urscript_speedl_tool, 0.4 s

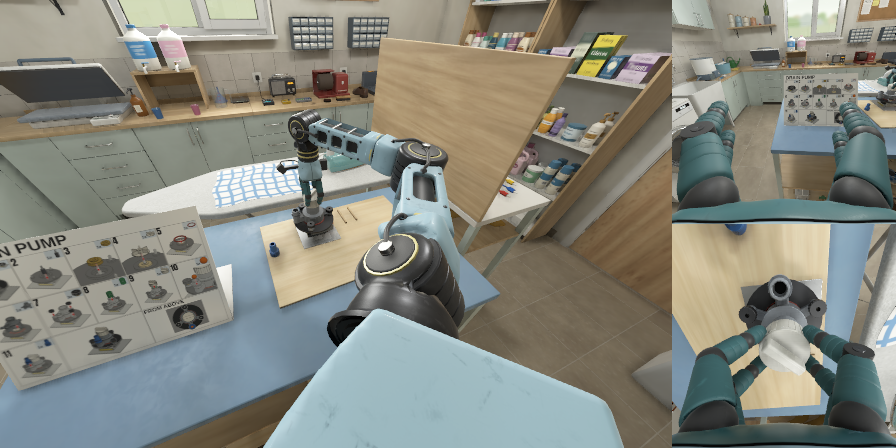R -77 419 590, 0 100 0, -29 0 96, 36, tips 19 -25 130, 19 26 131, -19 27 131, -19 -26 130. L -439 222 -281, -44 7 89, 90 6 44, 112, tips 19 66 131, 19 -66 131, -19 -66 131, -19 66 131. Base. Head -65 42. Camera 1423, 0 67 74, 100 0 0

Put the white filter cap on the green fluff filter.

speedl(in_tool([0.001, -0.002, 0.000, 0.00, 0.00, 2.11]), a=5) # right
rq_move(207) # right
set_thumb([0.000, 0.000, 0.000]) # right
set_index([0.001, -0.002, -0.001]) # right
set_middle([0.001, -0.003, 0.000]) # right
set_ring([0.000, 0.000, 0.000]) # right
speedl(in_tool([0.000, 0.000, 0.000, 0.00, 0.00, 0.00]), a=5) # left
rq_move(0) # left
set_thumb([0.000, 0.000, 0.000]) # left
set_index([0.000, 0.000, 0.000]) # left
set_middle([0.000, 0.000, 0.000]) # left
set_ring([0.000, 0.000, 0.000]) # left
set_base([0.000, 0.000, 0.000])
set_head([0.00, 0.00])
